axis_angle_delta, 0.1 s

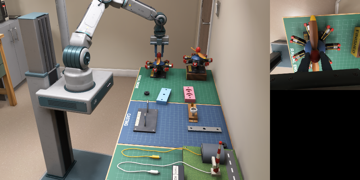R 402 427 938, 0 0 -100, 99 17 0, 27. Base. Camera 692 -1147 1530, -24 85 -47, 96 27 -1

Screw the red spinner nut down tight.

position: 0.1 -0.1 -0.2; rotation: 0.00 0.00 -1.00 11.0; gripper: 0.0
base: 0.0 0.0 0.0
